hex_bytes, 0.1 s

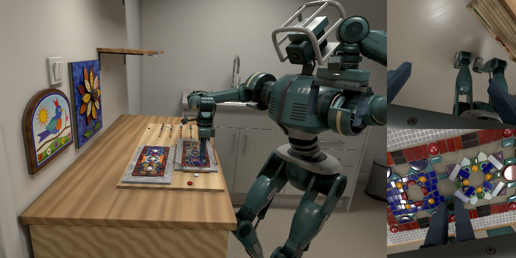R 59 410 1002, 0 100 0, -2 0 100, 11. L 373 142 647, 0 100 0, -55 0 84, 110. Base. Camera 449, 2 29 96, 100 -5 0

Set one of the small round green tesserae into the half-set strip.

800800800800800800C3E800800800800800800000800800800
